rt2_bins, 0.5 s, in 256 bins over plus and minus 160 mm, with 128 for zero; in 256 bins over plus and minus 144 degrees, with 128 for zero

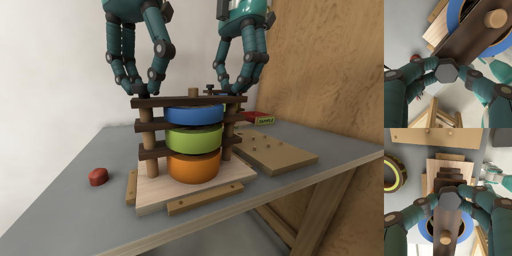R 403 -227 1010, 1 0 -100, -100 -5 -1, 23, tips 0 -20 145, 12 20 146, -12 21 147. L 413 -59 1009, 0 -3 -100, -83 -56 1, 23, tips 0 20 145, 12 -19 146, -12 -20 146. Base. Head -25 18. Camera 188 -39 1008, 86 -39 -32, -42 -91 0

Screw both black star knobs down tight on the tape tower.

0 127 127 127 128 129 72 238 128 128 128 128 128 128 128 128 128 128 128 128 129 127 72 240 128 128 128 128 128 128 128 128 128 128 128 128 128 128
